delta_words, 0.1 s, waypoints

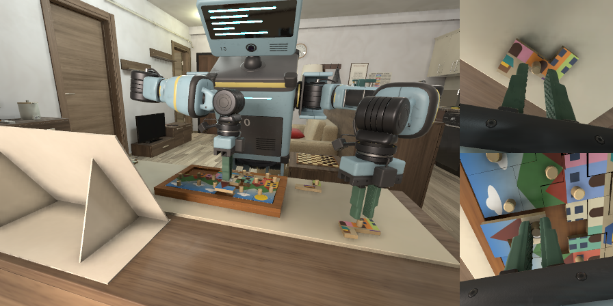R -4 231 602, -1 100 1, 28 0 96, 11. L 290 243 425, -1 100 0, 99 1 17, 21. Base. Camera 296, 0 26 96, 100 -2 0

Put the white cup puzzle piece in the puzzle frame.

R left 1 down 3 near 1 tipaway 0 close 11 L left 1 down 2 tipaway 0 B500500500
